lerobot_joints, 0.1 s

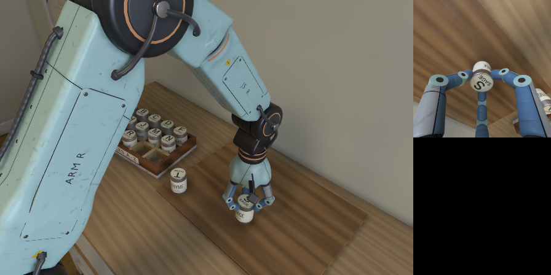R joints 10 25 113 1 37 -105, 443 -81 88, 1 0 -100, -8 100 -1, 38, tips 0 -27 146, 23 13 146, -24 14 146. Torso joints 317. Base. Camera -14 -304 678, 63 47 -62, 61 -79 1
{"j1.pos": 10.2, "j2.pos": 25.4, "j3.pos": 113.3, "j4.pos": 1.0, "j5.pos": 36.6, "j6.pos": -105.4, "grip.pos": 26, "thumb_x.pos": 0.0, "thumb_y.pos": -26.8, "thumb_z.pos": 145.9, "index_x.pos": 22.6, "index_y.pos": 13.0, "index_z.pos": 146.0, "middle_x.pos": -24.0, "middle_y.pos": 13.5, "middle_z.pos": 145.8, "t1.pos": 317.4, "forward.pos": 0.0, "left.pos": 0.0, "turn_left.pos": 0.0}

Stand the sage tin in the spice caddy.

{"j1.pos": 10.0, "j2.pos": 21.7, "j3.pos": 112.5, "j4.pos": 0.8, "j5.pos": 41.1, "j6.pos": -105.1, "grip.pos": 16, "thumb_x.pos": 0.0, "thumb_y.pos": -11.0, "thumb_z.pos": 139.2, "index_x.pos": 2.7, "index_y.pos": 0.8, "index_z.pos": 135.4, "middle_x.pos": -3.8, "middle_y.pos": 2.0, "middle_z.pos": 136.0, "t1.pos": 317.4, "forward.pos": 0.1, "left.pos": 0.2, "turn_left.pos": 0.0}
